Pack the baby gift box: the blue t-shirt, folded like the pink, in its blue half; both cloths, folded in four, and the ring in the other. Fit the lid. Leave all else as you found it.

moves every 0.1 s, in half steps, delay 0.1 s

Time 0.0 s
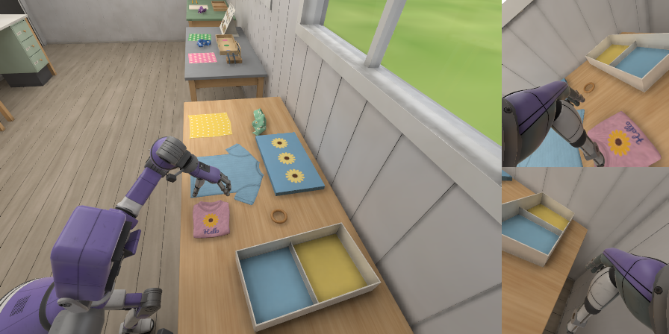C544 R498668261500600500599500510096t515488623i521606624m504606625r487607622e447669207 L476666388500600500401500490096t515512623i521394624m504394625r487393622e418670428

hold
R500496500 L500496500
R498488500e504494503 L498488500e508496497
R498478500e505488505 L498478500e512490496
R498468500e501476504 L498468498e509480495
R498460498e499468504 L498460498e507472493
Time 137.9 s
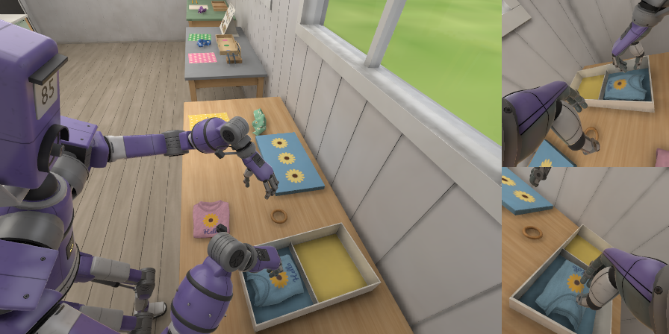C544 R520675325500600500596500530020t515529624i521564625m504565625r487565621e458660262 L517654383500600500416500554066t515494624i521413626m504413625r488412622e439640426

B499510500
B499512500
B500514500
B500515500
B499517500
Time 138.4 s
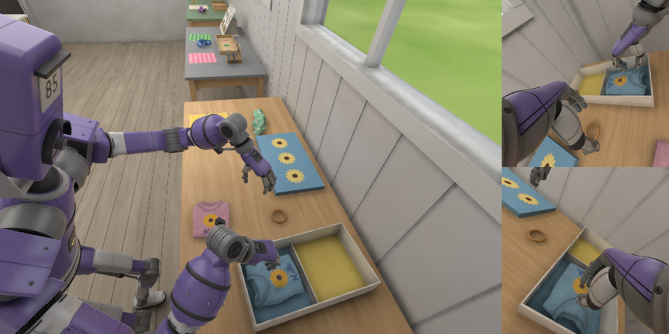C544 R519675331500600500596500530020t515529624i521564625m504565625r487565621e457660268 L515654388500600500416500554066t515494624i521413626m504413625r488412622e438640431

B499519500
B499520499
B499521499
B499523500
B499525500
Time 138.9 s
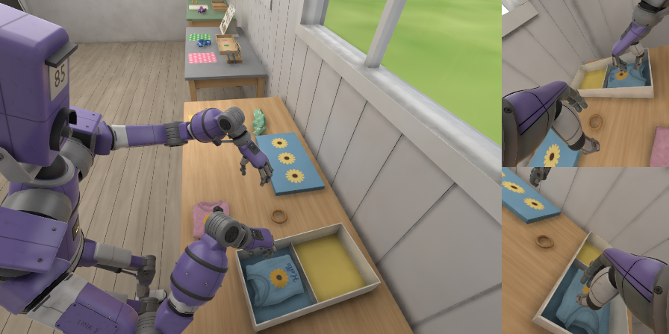C544 R517675340500600500596500529020t515529624i521564625m504565625r487565621e454660277 L513654398500600500416500554066t515494624i521413626m504413625r488412622e436640441

B499526500
B499528500
B499529500
B498529500
B498530500
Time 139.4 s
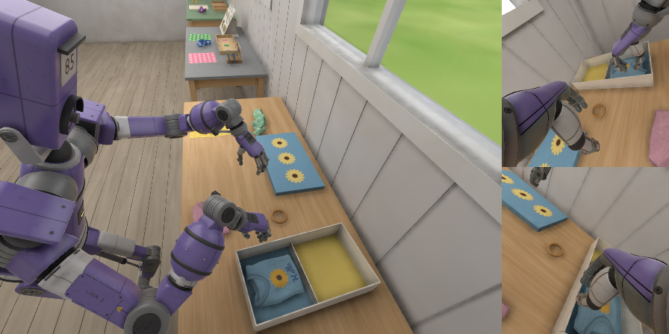C544 R513675354500600500596500529020t515529624i521564625m504565625r487565621e451660291 L510654412500600500416500554066t515494624i521413626m504413625r488412622e432640455

B498532500
B499534499
B499535499
B499535500
B498536500
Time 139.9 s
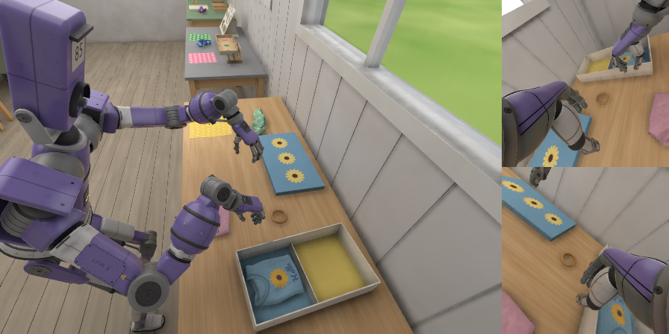C544 R509675371500600500596500529020t515529624i521564625m504565625r487565621e447660308 L506654428500600500416500555066t515494624i521413626m504413625r488412622e429640471

B498537500
B498537500
B498538500
B498540499
B498540499
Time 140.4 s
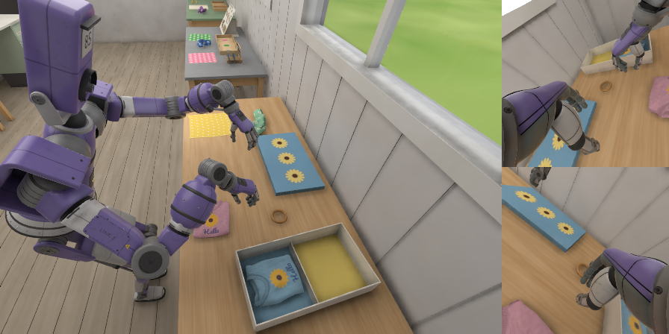C544 R505675390500600500596500529020t515529624i521564625m504565625r487565621e442660327 L501654447500600500416500555066t515494624i521413626m504413625r488412622e424640491

B498541500
B499541500
B499541500
B498541499
B498542499
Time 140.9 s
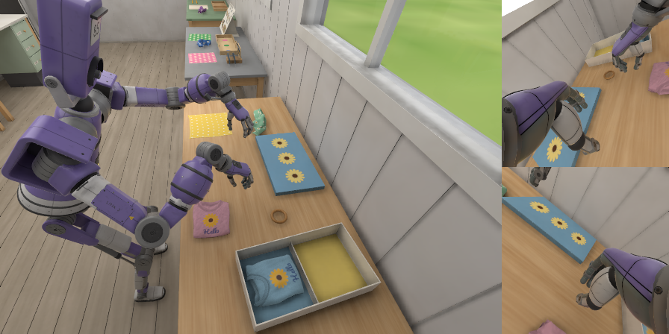C544 R500675411500600500596500529020t515529624i521564625m504565625r487565621e437660348 L497654468500600500416500555066t515494624i521413626m504413625r488412622e419640512

B498542500
B498542500
B498542500
B498542499
L500500500 B498542500
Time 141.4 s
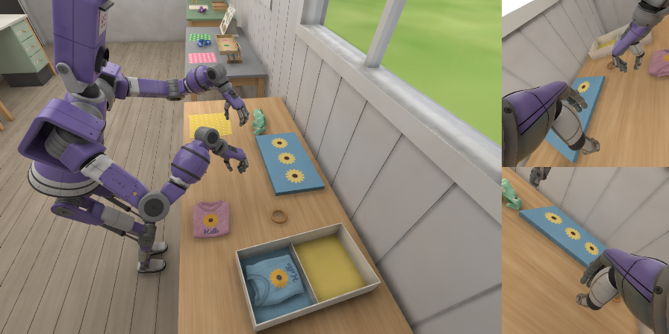C544 R495675432500600500596500529020t515529624i521564625m504565625r487565621e432660370 L491654490500600500416500555066t515494624i521413626m504413625r488412622e414640533

B498542500
B498541500
B498541499
B498540499
B498540500
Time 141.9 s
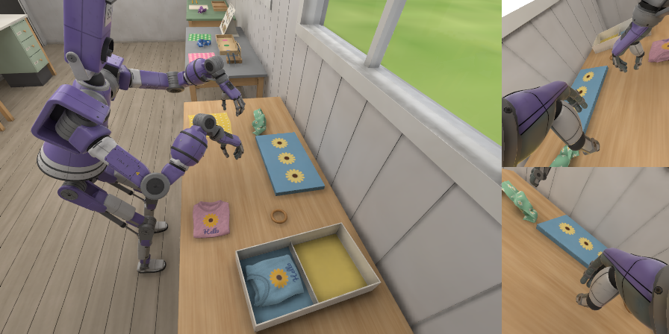C544 R489675454500600500596500529020t515529624i521564625m504565625r487565621e427660391 L486654511500600500416500555066t515494624i521413626m504413625r488412622e409640555

B498540500
B499540500
B499539500
B498538500
B498536499
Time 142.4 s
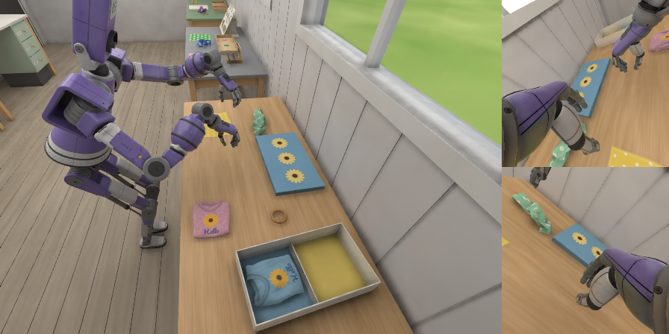C544 R485675474500600500596500529020t515529624i521564625m504565625r487565621e422660412 L482654532500600500416500555066t515494624i521413626m504413625r488412622e405640575

B498535499
B499535500
B499534500
B499533500
B498531500
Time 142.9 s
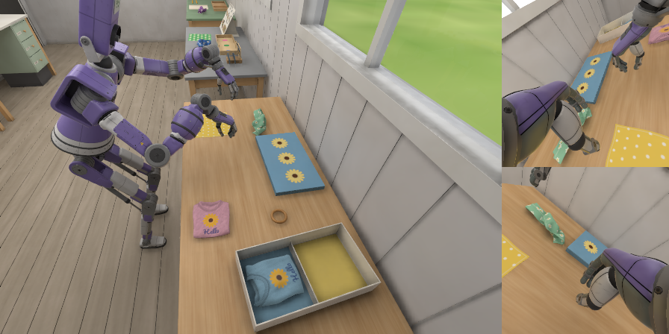C544 R481675493500600500596500529020t515529624i521564625m504565625r487565621e418660430 L478654550500600500417500555066t515494624i521413626m504413625r488412622e400640594

B498530500
B498529499
B499528499
B499526500
B499525500
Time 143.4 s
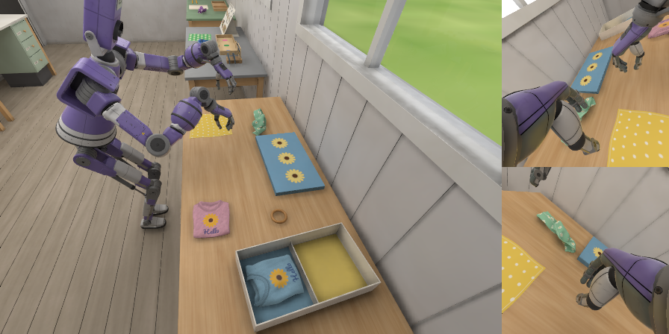C544 R477675508500600500596500528020t515529624i521564625m504565625r487565621e414660445 L474654565500600500417500555066t515494624i521413626m504413625r488412622e397640609

B499524500
B499523500
B499520500
B499519500
B499518500
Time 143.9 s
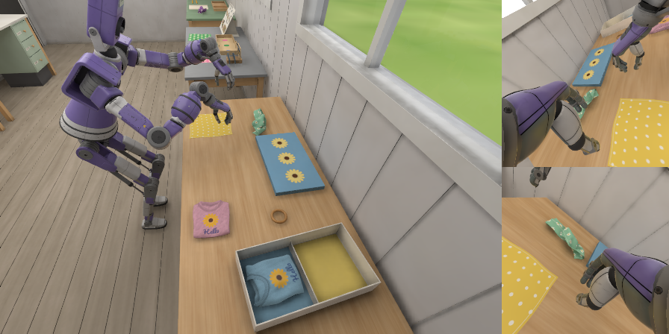C544 R474675520500600500596500528020t515529624i521564625m504565625r487565621e411660458 L471654578500600500417500555066t515494624i521413626m504413625r488412622e394640621

B499516500
B500514500
B500513500
B500511500
B499509499
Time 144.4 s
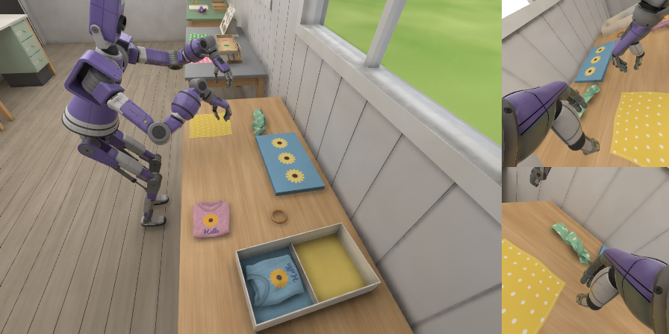C544 R472675528500600500596500528020t515529624i521564625m504565625r487565621e410660466 L469654586500600500417500555066t515494624i521413626m504413625r488412622e392640629

B499507500
B500506500
B500504500
B500502500
hold
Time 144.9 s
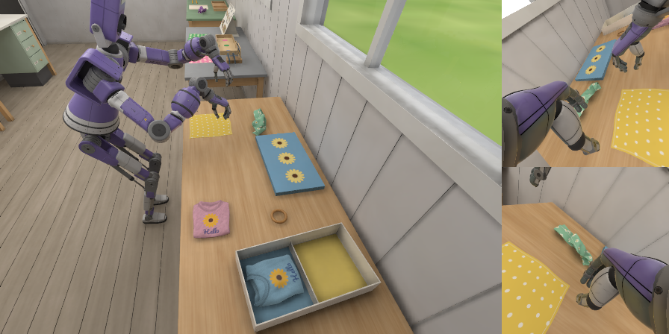C544 R471675532500600500596500528020t515529624i521564625m504565625r487565621e409660469 L469654589500600500417500555066t515494624i521413626m504413625r488412622e392640633

hold
hold
hold
R502502502t500498500i500503500m500502500r500502500 L500504500500498500500t500495500i500504500m500504500r500504500
R504506503 L500508500500494500500t500490500i500509500m500510500r500509500
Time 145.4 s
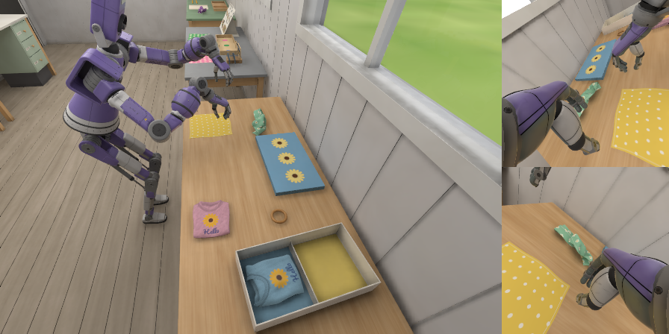C544 R471675532500600500596500528020t515529624i521564625m504565625r487565621e409660469 L469654589500600500417500555066t515494624i521413626m504413625r488412622e391640633

R507508507 L500514500500492500500t500488500i500511500m500512500r500511500
R509512509500502500500 L502518502500490500500t500489500i500512500m500512500r500512500
R511514511 L502524502500486500500t500490500i500512500m500511500r500512500
R514518512 L502532502500482500500t500491500i500506500m500505500r500506499
R514520512500502500500 L502536500500480500500t500497500i500504500m500504500r500505499
